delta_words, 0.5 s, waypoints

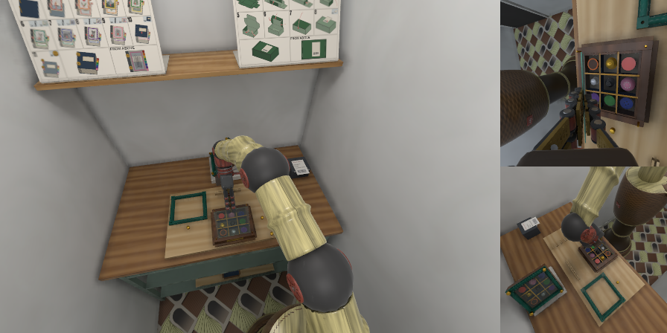R -86 811 474, 10 86 -50, -16 51 84, 1. Base. Camera 988, 0 74 67, 100 0 0

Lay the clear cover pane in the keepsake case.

R near 1 open 39
